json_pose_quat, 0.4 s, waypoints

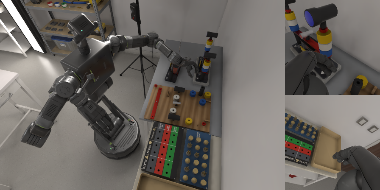R 381 -306 450, 0 0 -100, 100 0 0, 96, tips 15 -12 123, 21 106 124, 4 106 125, -13 107 122, -28 104 102. L 576 431 205, 55 -12 -83, -21 -98 0, 48, tips 15 -15 124, 24 -78 125, 6 -78 125, -10 -40 66, -22 -39 59. Base. Camera 770 -511 1126, -36 50 -79, 84 54 -5
{"right": {"position": [0.381, -0.306, 0.450], "rotation": [0.003, 0.708, 0.706, 0.000], "gripper": 0.096, "thumb": [0.015, -0.012, 0.123], "index": [0.021, 0.106, 0.124], "middle": [0.004, 0.106, 0.125], "ring": [-0.013, 0.107, 0.122], "little": [-0.028, 0.104, 0.102]}, "left": {"position": [0.576, 0.431, 0.205], "rotation": [0.030, 0.951, -0.101, 0.291], "gripper": 0.048, "thumb": [0.015, -0.015, 0.124], "index": [0.024, -0.078, 0.125], "middle": [0.006, -0.078, 0.125], "ring": [-0.010, -0.040, 0.066], "little": [-0.022, -0.039, 0.059]}, "base": [0.000, 0.000, 0.000]}

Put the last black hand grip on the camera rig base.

{"right": {"position": [0.382, -0.307, 0.449]}, "left": {"position": [0.648, 0.428, 0.115], "rotation": [-0.022, 0.952, 0.067, 0.299], "little": [-0.021, -0.039, 0.059]}}
